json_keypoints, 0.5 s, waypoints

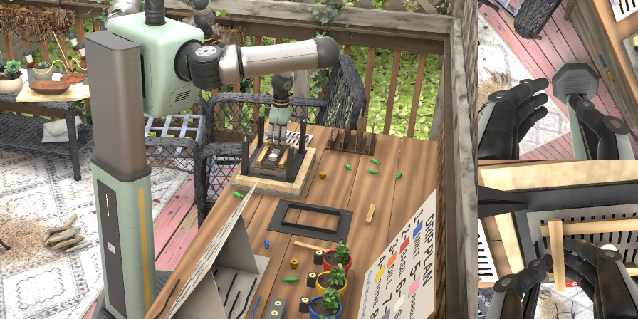R 442 -196 100, -1 0 -100, -85 -52 1, 11, tips 0 -15 144, 23 14 146, 0 14 146, -23 14 146. L 401 178 252, 0 0 -100, -13 -99 0, 28, tips 0 24 145, 23 -22 147, 0 -22 147, -23 -22 147. Base. Camera -1057 -1582 1113, 60 64 -47, 73 -68 2
{"right": {"points": [442.8, -195.9, 220.2, 455.1, -188.2, 100.1, 428.6, -204.3, 100.3], "thumb": [0.0, -14.8, 143.7], "index": [23.0, 14.1, 145.6], "middle": [0.0, 13.9, 145.9], "ring": [-23.0, 13.8, 145.8]}, "left": {"points": [401.7, 177.8, 372.3, 398.2, 154.2, 252.3, 404.4, 201.6, 252.3], "thumb": [0.0, 23.8, 145.1], "index": [23.0, -22.0, 146.8], "middle": [0.0, -21.8, 146.9], "ring": [-23.0, -21.8, 146.6]}, "base": [0.0, 0.0, 0.000]}

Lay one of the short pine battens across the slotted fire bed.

{"right": {"points": [442.3, -196.1, 219.8, 457.8, -186.5, 99.7, 425.4, -206.1, 99.9], "thumb": [0.0, -18.6, 144.1], "index": [23.0, 18.6, 145.9], "middle": [0.0, 18.4, 146.2], "ring": [-23.0, 18.4, 146.1]}, "left": {"points": [400.9, 178.0, 372.6, 397.4, 154.0, 252.6, 403.8, 201.9, 252.6], "thumb": [0.0, 24.1, 145.5], "index": [23.0, -22.1, 146.9], "middle": [0.0, -21.9, 147.0], "ring": [-23.0, -21.5, 147.0]}}
